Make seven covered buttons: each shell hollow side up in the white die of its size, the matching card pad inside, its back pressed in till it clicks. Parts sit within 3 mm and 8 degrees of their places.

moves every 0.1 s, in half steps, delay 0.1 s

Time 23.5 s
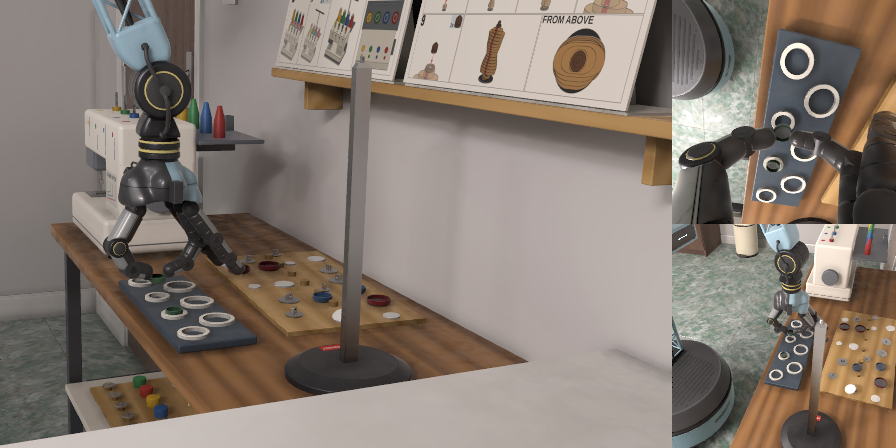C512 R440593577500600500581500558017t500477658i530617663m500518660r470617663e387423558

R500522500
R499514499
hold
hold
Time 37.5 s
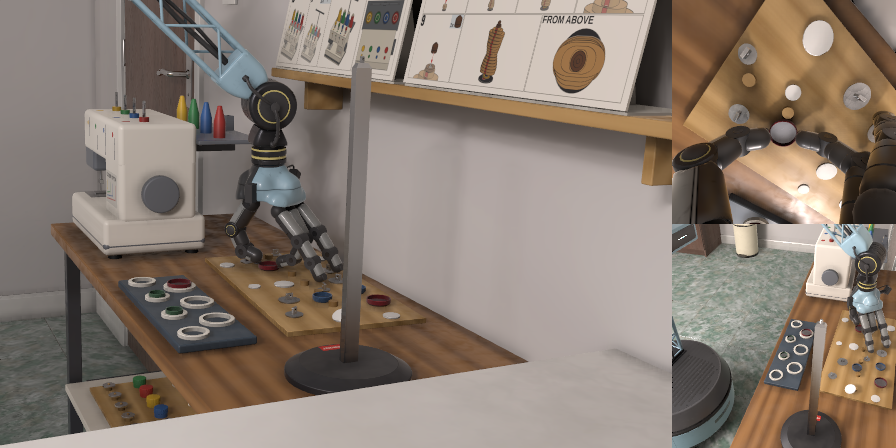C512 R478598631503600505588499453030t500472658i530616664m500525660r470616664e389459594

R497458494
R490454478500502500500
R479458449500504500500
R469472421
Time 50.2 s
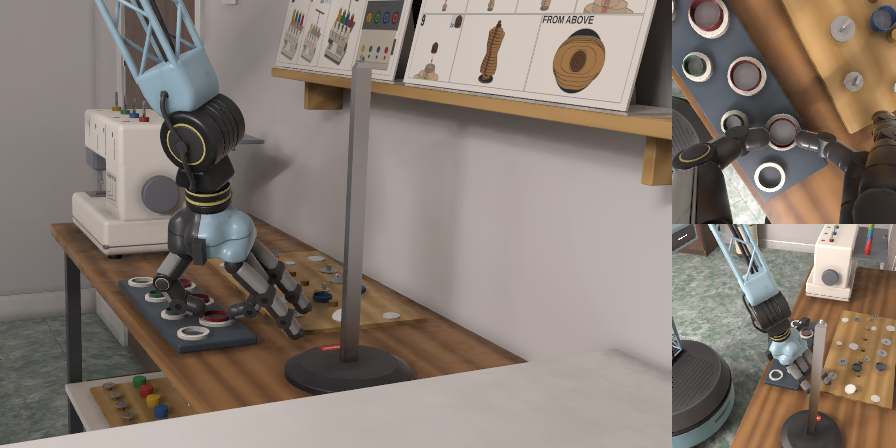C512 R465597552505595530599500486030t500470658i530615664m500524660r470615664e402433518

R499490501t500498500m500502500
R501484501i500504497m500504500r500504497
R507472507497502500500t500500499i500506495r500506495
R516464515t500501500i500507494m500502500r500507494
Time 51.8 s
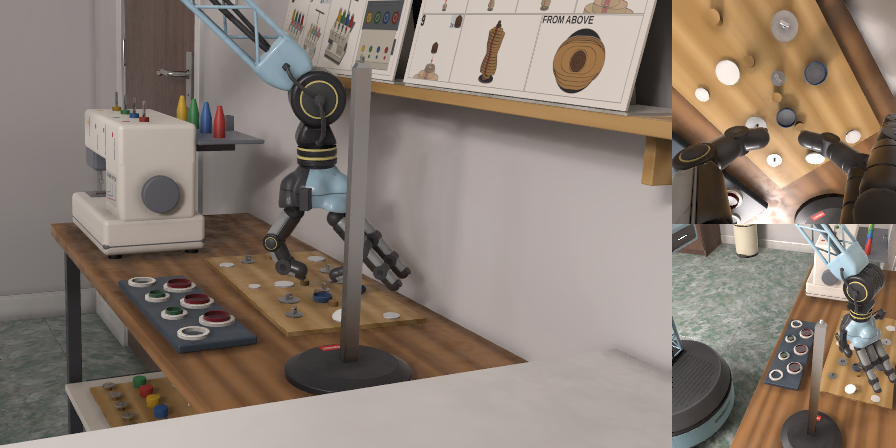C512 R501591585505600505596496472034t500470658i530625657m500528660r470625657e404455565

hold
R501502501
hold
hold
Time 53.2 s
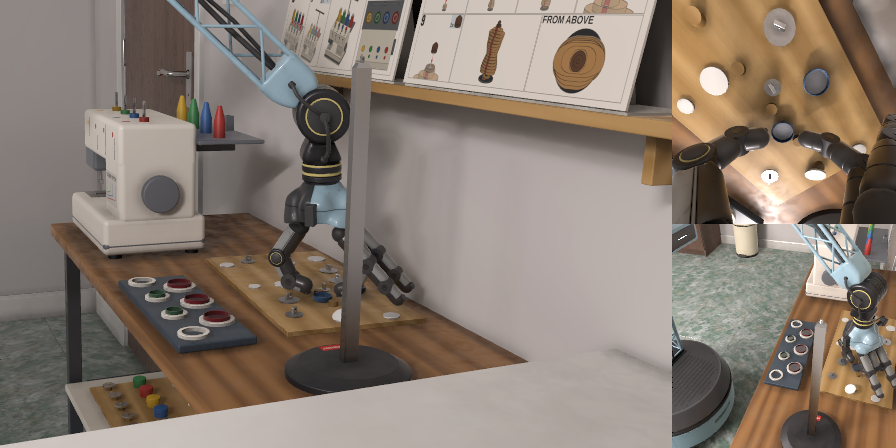C512 R502598586505600504596496472034t500470658i530625657m500528660r470625657e406461566

hold
hold
Rt500502500m500498500
Rt500505500m500495500
Rm500495500
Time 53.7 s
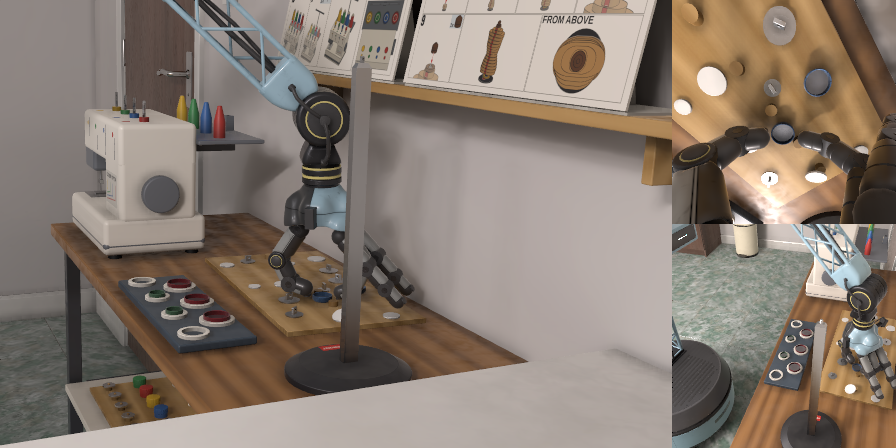C512 R502598586505600504596496472029t500473658i530625657m500525660r470625657e406461566

Rt500504500m500495500
Rt500503500m500495500
Rt500503500m500495500
Rt500499499m500499499
Ri500498501m500498499r500498501
Ri500497503r500497503
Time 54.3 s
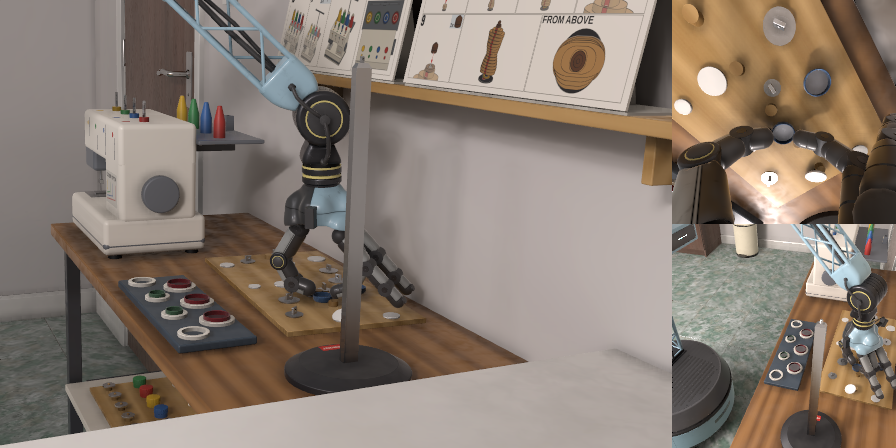C512 R502598586505600504596496472023t500474658i530623658m500521660r470623658e406461566

Rt500501499i500497503m500497499r500497503
Ri500495504r500495504
Rt500502500i500498502r500498502
hold
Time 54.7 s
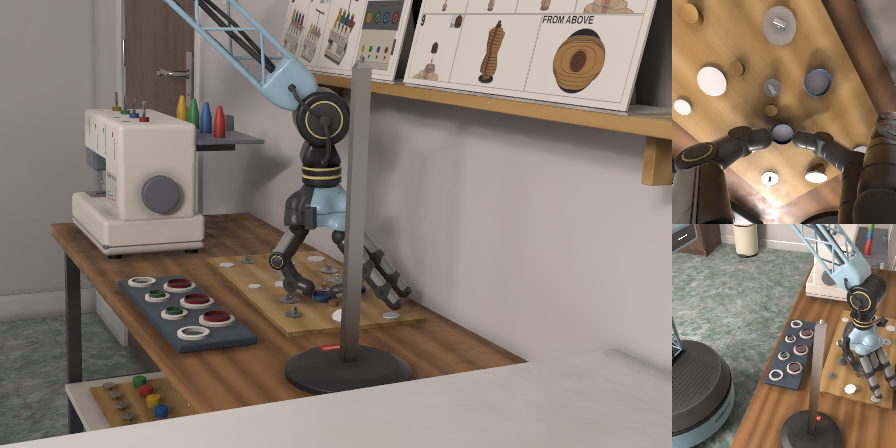C512 R502598586505600504596496472023t500474658i530617664m500520660r470617664e406461566

R500498500
R500492500
R500482500
R496464496500504500500
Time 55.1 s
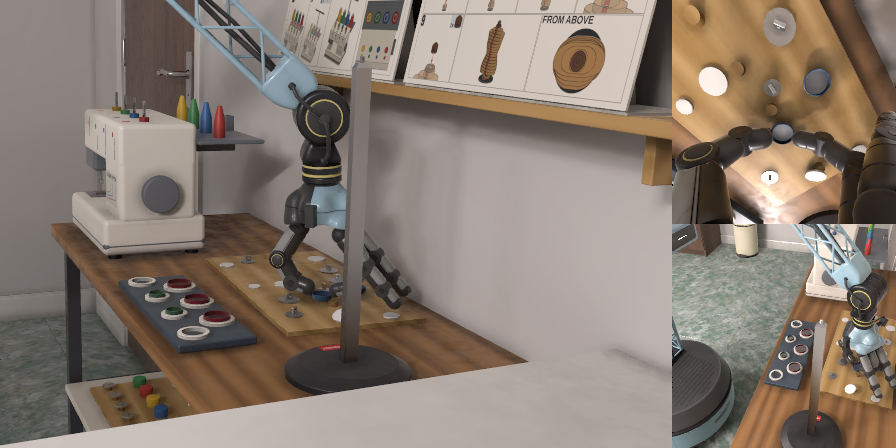C512 R502596586505600504596496472023t500474658i530620661m500520660r470620661e406460566

R489452488500508500500
R471454466500514500500
R452466443499520501500
R437482427499526501500
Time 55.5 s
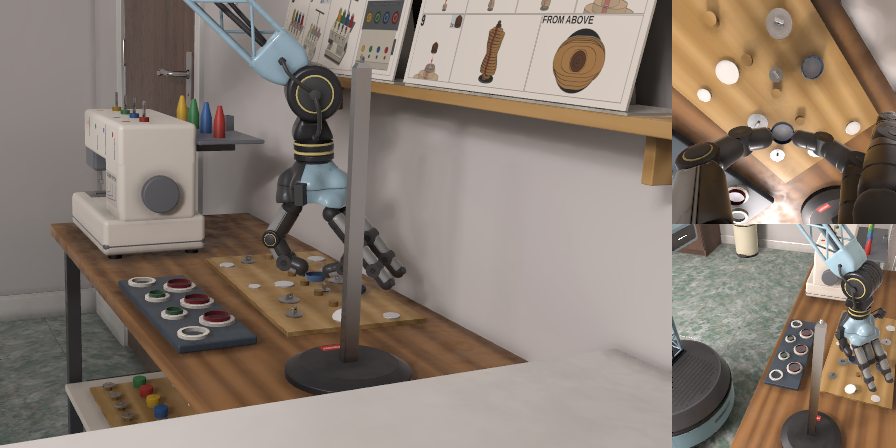C512 R494587577506600503591496460023t500474658i530620661m500520660r470620661e401448564

R431494421499530501500
R428500419500532503500
R428500419501534501500
R429500417499534501500
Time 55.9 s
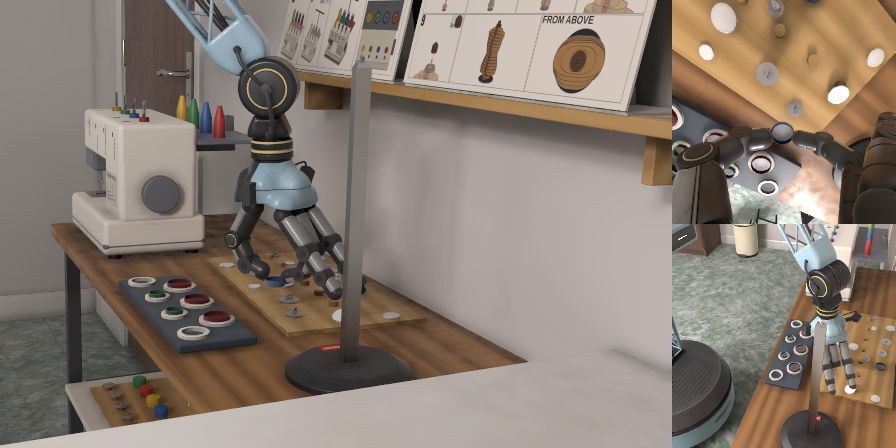C512 R479587559507600503579496438023t500474658i530620661m500520660r470620661e396435559

R428502419499534501500
R431502424499530501500
R437502427499524501500
R446500440499518501500
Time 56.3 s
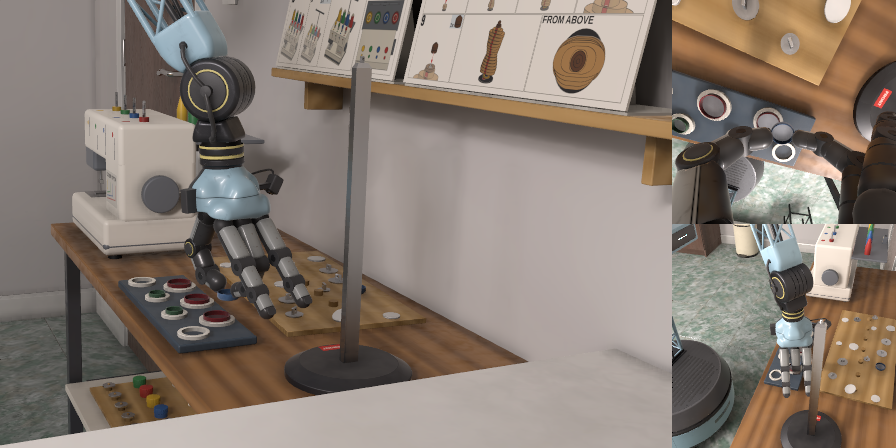C512 R464588543507600501564496423023t500474658i530620661m500520660r470620661e392427553

R457502453499512501500
R473500467
R485500481
R494500492
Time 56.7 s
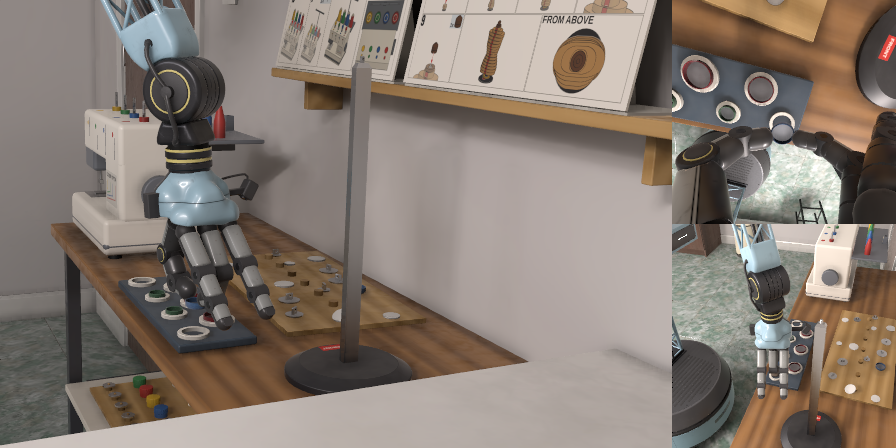C512 R459588537507600500561496421023t500474658i530620661m500520660r470620661e391423549

hold
R500500500
hold
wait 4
R500504500
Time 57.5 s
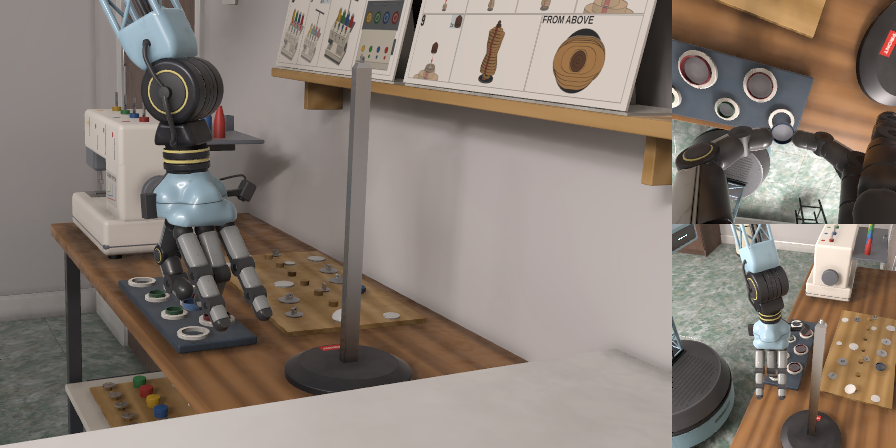C512 R459588537506600500561496421023t500474658i530620661m500520660r470620661e391423549

R500510500
R500520500
R500526500
R499530501
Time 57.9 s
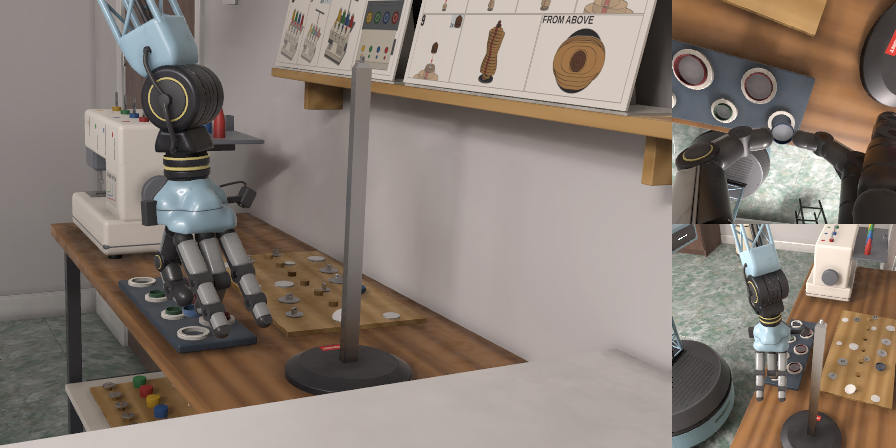C512 R459592537506600500561496421023t500474658i530620661m500520660r470620661e393426549

R499528501
R497522500
R499514499
R500506500
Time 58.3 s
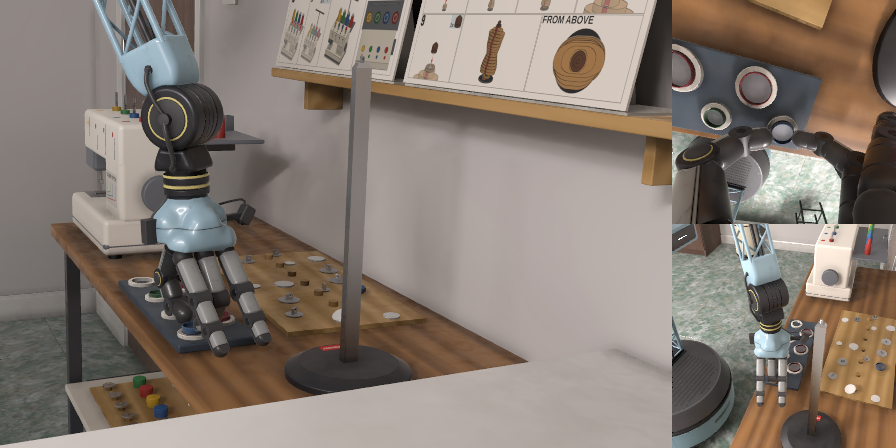C512 R459597537506600500561496421023t500474658i530620661m500520660r470620661e395429549

hold
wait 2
Rt500501500m500499500
R500502500t500499500m500499500
R500500500m500501500
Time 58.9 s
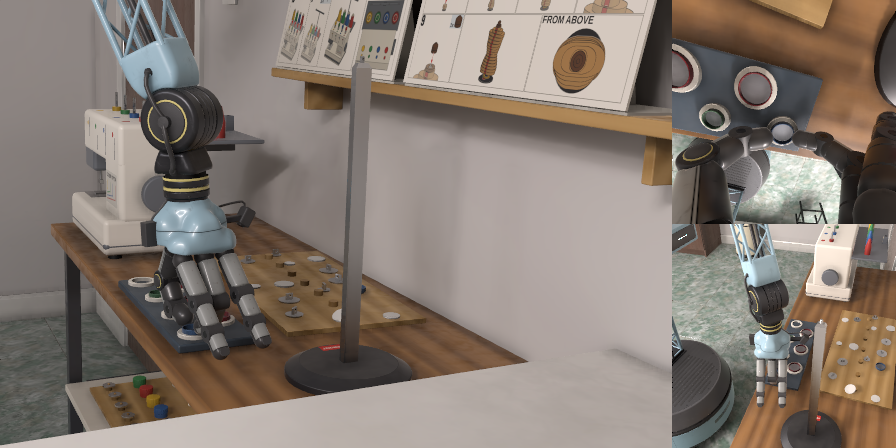C512 R459597537506600500561496421023t500474658i530620661m500520660r470620661e396429549

R500496500
R500488500t500498500m500503500
R501480501t500496500i500503498m500506500r500503498
R509470511501502499500t500497500i500504497r500504497
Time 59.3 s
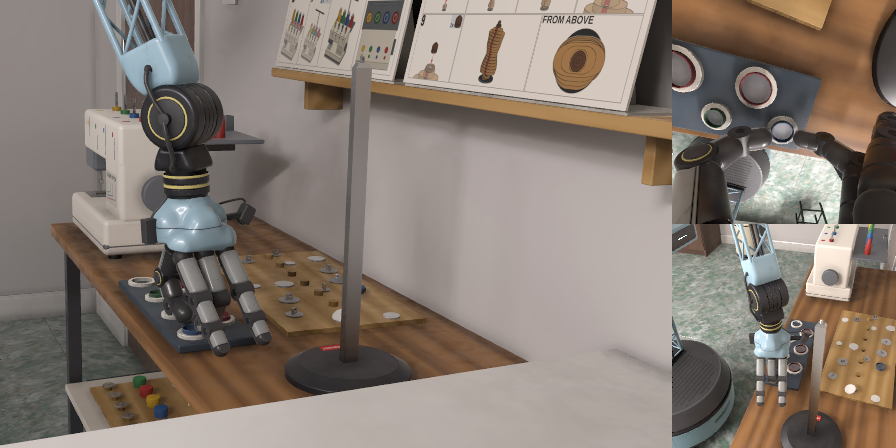C512 R459594537507600500561496421030t500471658i530621660m500525660r470621660e394428549

R521464524503502497500t500499500
R542472546503504497500i500503498r500503498
R561486566503506494500
R572500579502508491500
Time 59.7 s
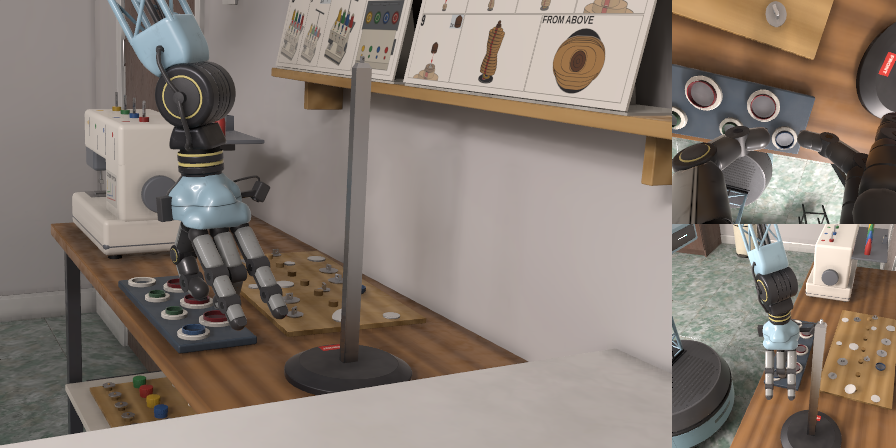C512 R468589547510600502559496419033t500471658i530623658m500527660r470623658e393428554

R572504581504508490500
R573504583507508490500i500501499r500501499
R575504584508510488500
R575504581506510487500
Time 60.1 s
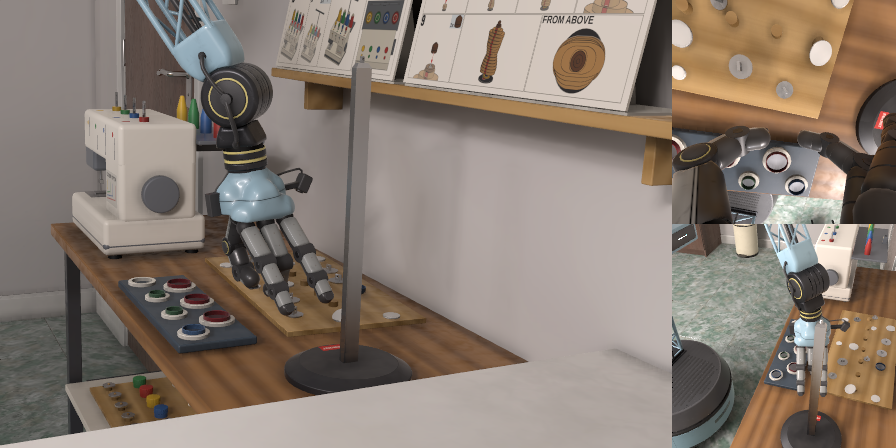C512 R486590567517598505552496414033t500471658i530625657m500527660r470625657e395436563

R573504583506510487500
R573504583506510487500
R573504583508508488500e509550541
R573504580508508488500
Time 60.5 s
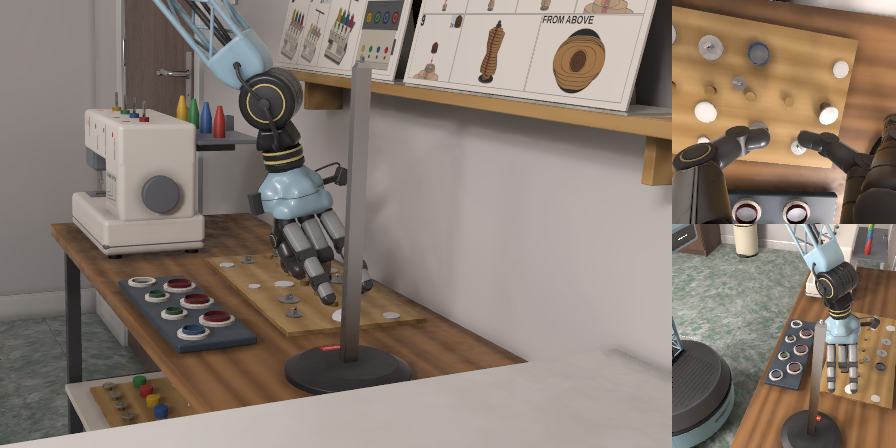C512 R500590583524597508546496411033t500471658i530625657m500527660r470625657e397447573

R569504576507506490500
R558504561504504493500
R545502549503504494500
R530502533503502494500
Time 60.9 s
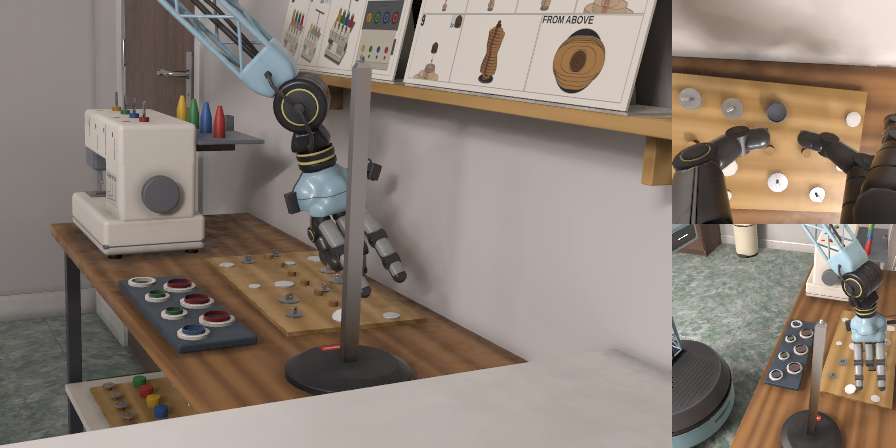C512 R512591597528595510542497409033t500471658i530625657m500527660r470625657e399458579

R518500519
R509500508
hold
hold
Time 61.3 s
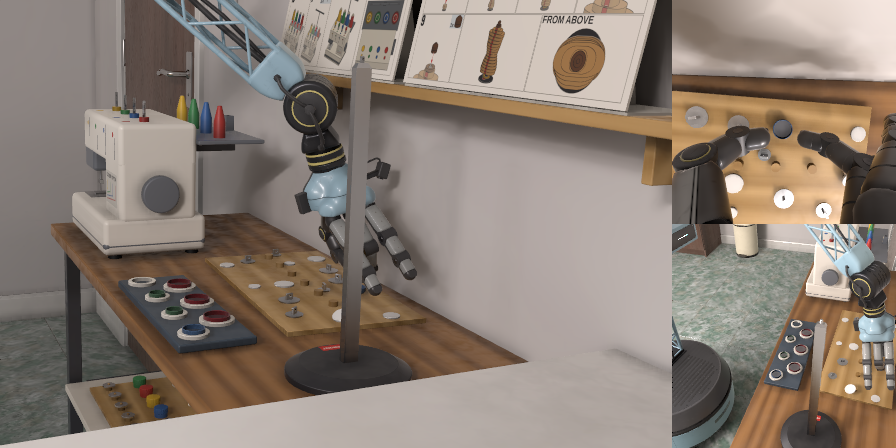C512 R515591600530595510542497409033t500471658i530625657m500527660r470625657e399461580

hold
hold
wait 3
R500506500499500501500
R500512500
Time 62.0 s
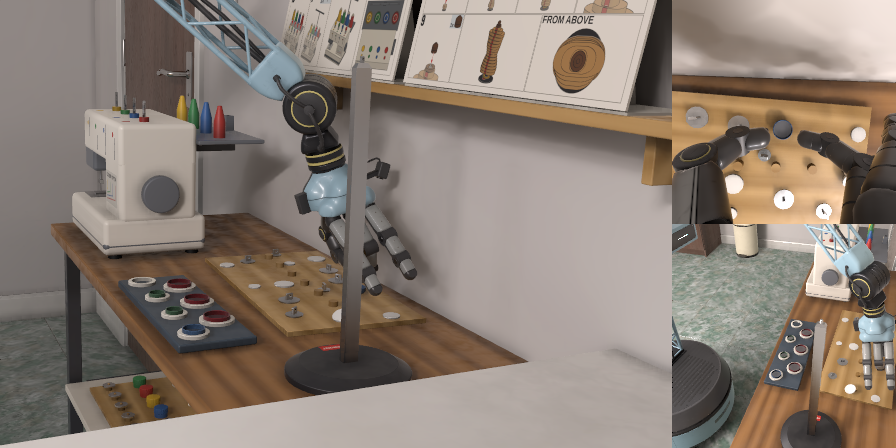C512 R515592600530595510542496409033t500471658i530625657m500527660r470625657e399461580

R500524500497500506500
R500530497498500509500
R500528500497500506500
R500518500
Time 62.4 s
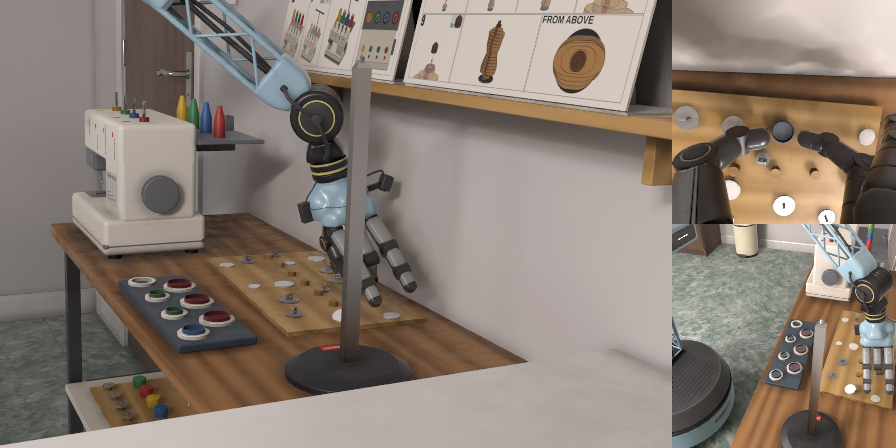C512 R515598600526596508542497410033t500471658i530625657m500527660r470625657e401467581

R500508500499500501500
hold
hold
hold
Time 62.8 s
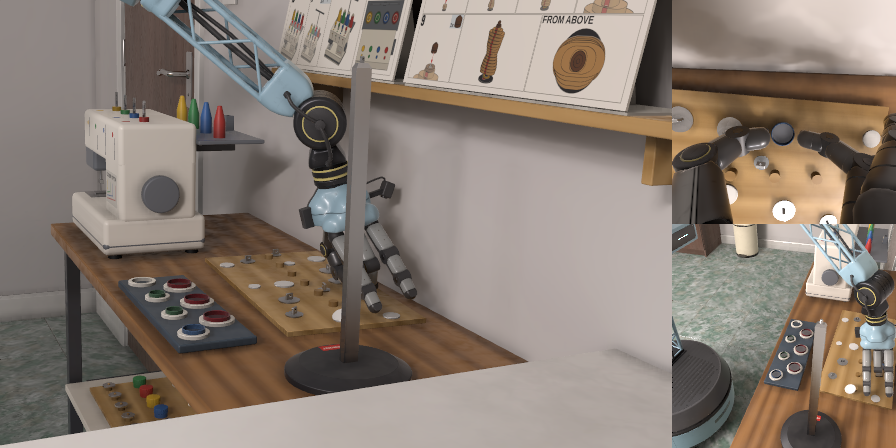C512 R515598600525596508542496410033t500471658i530625657m500527660r470625657e401468581

Rt500502500m500498500
Rt500505500m500495500
Rm500495500
Rt500504500m500495500
Rt500503500m500495500
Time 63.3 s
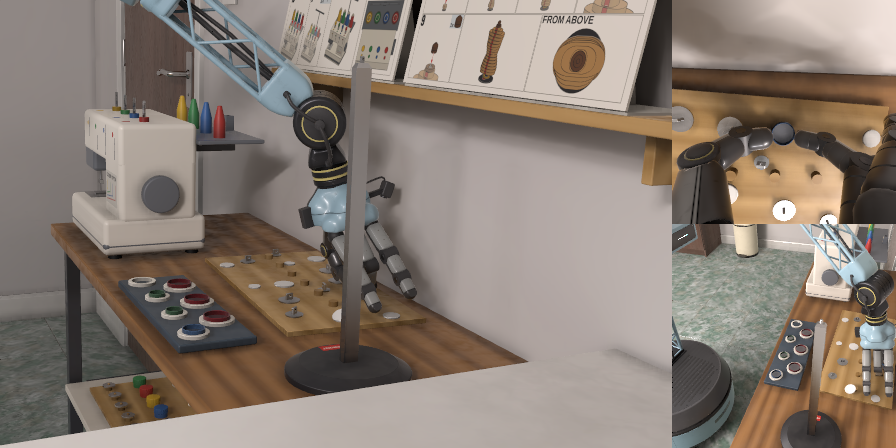C512 R515598600525596508542496409023t500475659i530625657m500522661r470625657e401468581

Rt500498499m500499499
Rt500499499i500497503m500498499r500497503
Rt500501499i500495505m500497499r500495505
Ri500494505r500494505
Ri500497503r500497503
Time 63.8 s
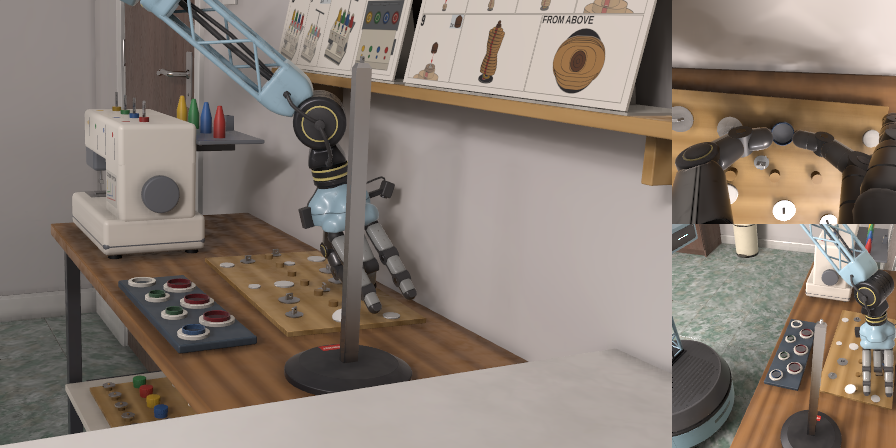C512 R515598600525596508542496409023t500474658i530621661m500521660r470621661e401468581

hold
R500498500i500498501r500498501
R500492500501500499500i500499500r500499500
R499482499503500497500i500499501r500499501
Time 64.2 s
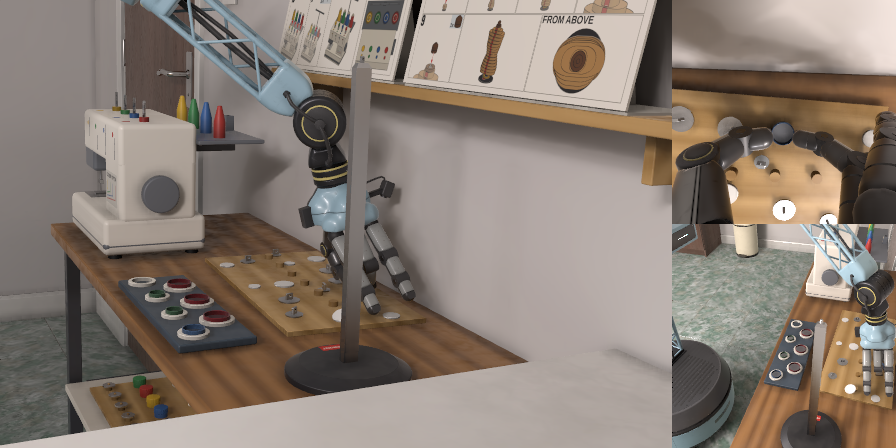C512 R515598600525596508542497409023t500474658i530617663m500521661r470617663e401468581

R496466499503502494500i500499501r500499501
R487452499503506494500
R459454501500512503500i500499500r500499500
R431462499498518509500i500499500r500499500
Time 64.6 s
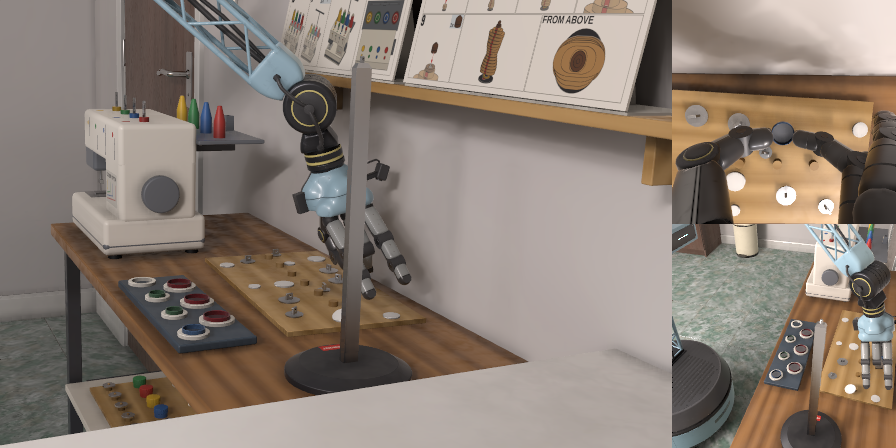C512 R509588599527596508536498407023t500475658i530616664m500521661r470616664e397457582

R411480497496524507500
R398492497497528506500
R394500495499532504500
R392502497499534504500
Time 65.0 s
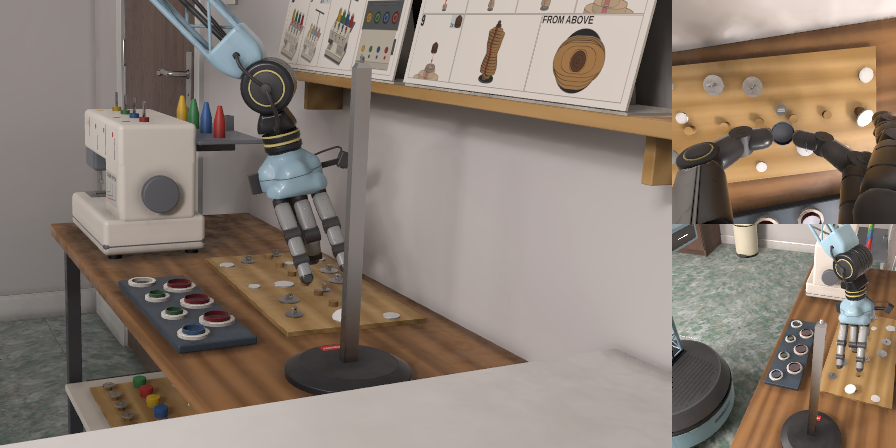C512 R490586599525597503519498402023t500475658i530616664m500521661r470616664e385445590

R392502497497536503500
R392502497497536503500
R392500497496536502500
R394502495497534500500
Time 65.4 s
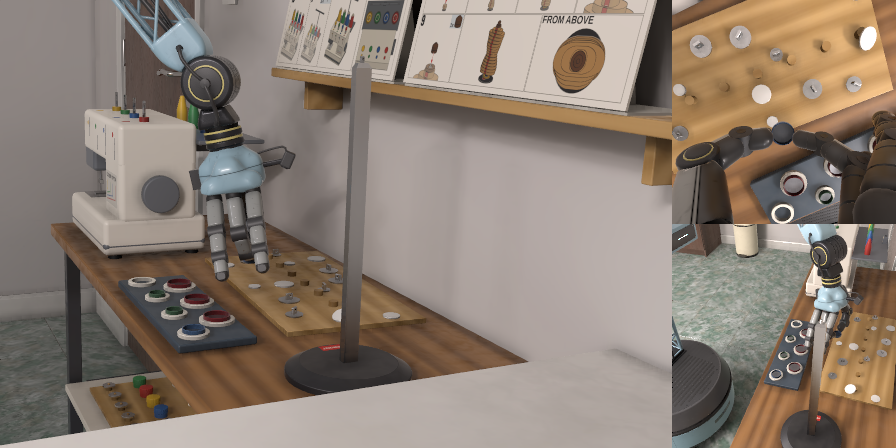C512 R466587597524597496492498400023t500475658i530616664m500521661r470616664e369437601

R394502498497532500500
R394502495497532500500
R399500498497528500500e421490545
R406500496497522500500e428490538
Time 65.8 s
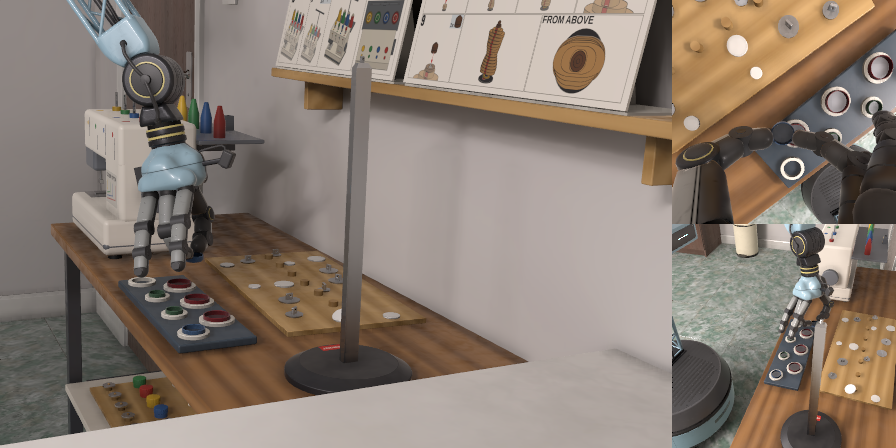C512 R444587597523597490469498405023t500475658i530616664m500521661r470616664e353432609

R423502495497516500500e442492528
R440502497499510501500e457492518
R460502499499506501500e471494511
R476500500e483496506
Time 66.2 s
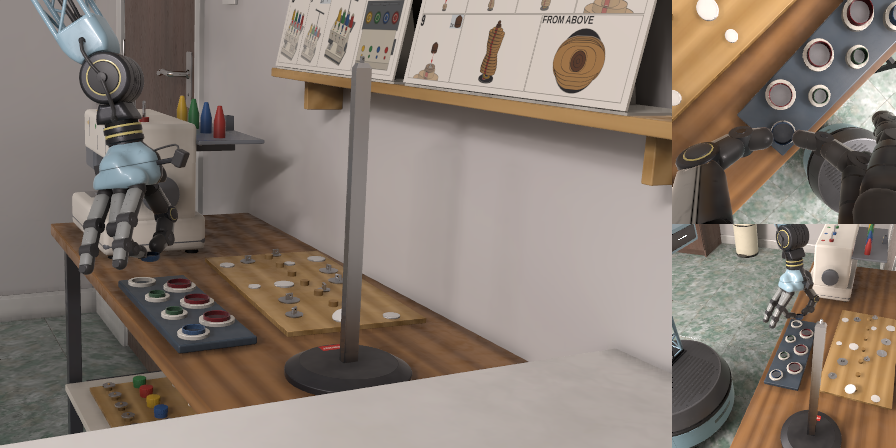C512 R430587596523597487461497408023t500475658i530616664m500521661r470616664e344430613

R487500499e493498505
Re497502503
hold
hold
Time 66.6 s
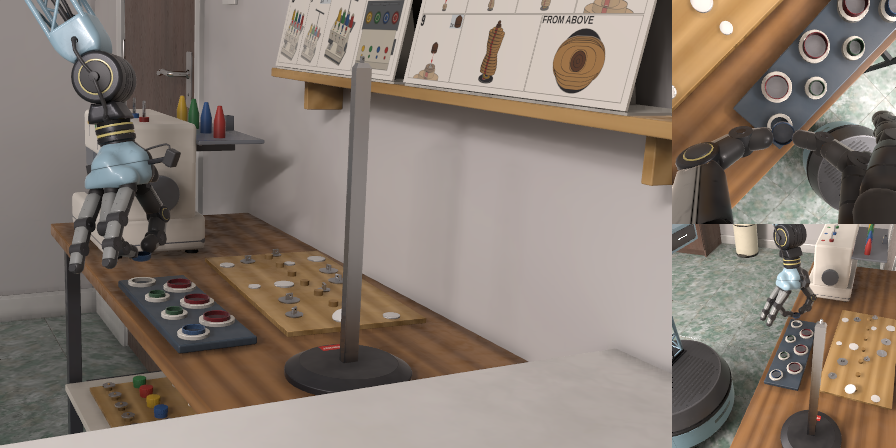C512 R429587596522597487461497408023t500475658i530616664m500521661r470616664e343430613

hold
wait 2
R500504500
R500506500
R501512501
